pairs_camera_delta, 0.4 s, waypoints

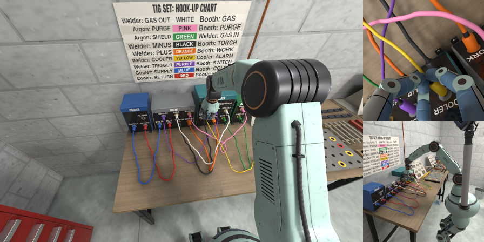R 153 -20 780, 1 58 81, -50 -70 51, 0, tips 0 -5 147, 11 6 147, -6 3 149. Base. Head -8 46. Camera 685, 0 -69 -72

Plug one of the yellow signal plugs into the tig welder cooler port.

position x=-1 y=-4 z=+5 rotation rx=+0.2 ry=+0.0 rz=+0.0 grip=+38 thumb thumb_x=+0 thumb_y=+27 thumb_z=-20 index index_x=-32 index_y=-18 index_z=-27 middle middle_x=+36 middle_y=-21 middle_z=-34 | base forward=+0 left=+0 turn_left=+0.0 | head pan=+0.5 tilt=+0.0
